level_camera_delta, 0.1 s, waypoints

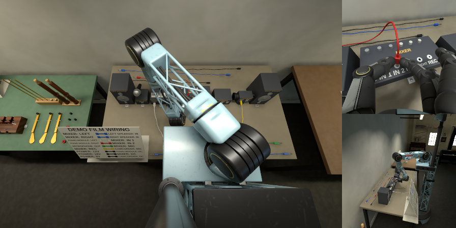R 124 1020 532, 31 49 81, 94 -3 -34, 7, tips 0 -21 176, 30 93 177, 0 10 177, -30 93 177. Base. Head 0 69. Camera 1114, 0 93 36, 100 0 0

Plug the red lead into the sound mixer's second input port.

R500506500500500500493t500515494i500501500m500479490r500500500 B500500500 E501495
